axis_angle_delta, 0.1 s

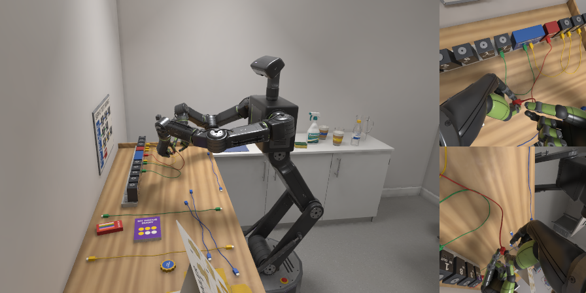R 501 -95 179, 54 67 -51, -74 9 -67, 13, tips 14 27 125, 15 66 126, 6 43 74, -10 40 66, -21 39 59. L 533 -68 163, -64 -46 -62, -73 12 67, 2, tips 17 -33 124, 16 -55 126, 6 -45 63, -10 -43 56, -22 -42 51. Base. Camera 623 1499 781, -20 -91 -35, -98 21 3

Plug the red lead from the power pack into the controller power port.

right position: 0.3 0.3 -0.1; rotation: 0.45 0.10 -0.89 1.7; gripper: 1.3; thumb: 0.0 0.0 0.0; index: -0.1 0.1 0.0; middle: 0.0 0.0 0.0; ring: 0.0 -0.1 -0.1; little: 0.0 0.1 -0.1
left position: 0.0 0.0 0.0; gripper: 0.0; thumb: 0.1 -1.3 -0.4; index: 0.2 1.3 -0.5; middle: 0.0 0.0 0.0; ring: 0.0 0.0 0.0; little: 0.0 0.0 0.0
base: 0.0 0.0 0.0
